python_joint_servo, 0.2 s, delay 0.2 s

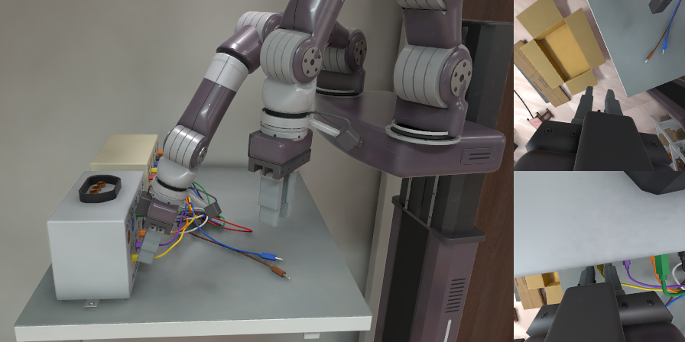R joints -36 67 17 55 -29 30 69, 551 97 68, 33 -6 -94, -16 -99 1, 20. L joints 23 17 18 116 6 28 -75, 370 309 236, 4 -4 -100, -72 -69 0, 25. Torso joints 857. Base. Camera 561 895 524, -25 -91 -34, -97 25 4
right.servo_j([-0.620, 1.177, 0.301, 0.952, -0.508, 0.519, 1.197])
right.gripper.move(0.020)
left.servo_j([0.402, 0.301, 0.316, 2.028, 0.113, 0.483, -1.304])
left.gripper.move(0.025)
torso.move(0.857)
base.move(0.000, 0.000, 0.000)

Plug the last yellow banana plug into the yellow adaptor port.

right.servo_j([-0.648, 1.078, 0.372, 1.044, -0.549, 0.471, 1.277])
